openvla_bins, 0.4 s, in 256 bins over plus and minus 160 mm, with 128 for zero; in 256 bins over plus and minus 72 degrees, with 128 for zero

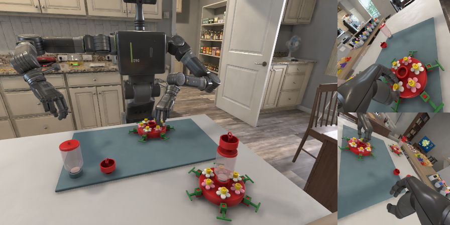R -439 10 712, -1 92 40, 89 20 -42, 24, tips 15 27 125, 23 66 125, 6 67 125, -10 40 66, -22 39 60. L -34 44 895, -2 92 40, 51 -34 79, 20, tips 15 -29 125, 24 -64 125, 6 -64 125, -10 -41 61, -22 -39 56. Base. Camera 462, 2 -92 -39

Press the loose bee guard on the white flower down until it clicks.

128 128 128 128 128 128 65 128 128 128 128 128 128 128 128 128 128 128 128 128 128 128 128 122 126 127 128 128 52 128 128 128 128 128 128 128 128 128 128 128 130 127 128 130 128 128 128
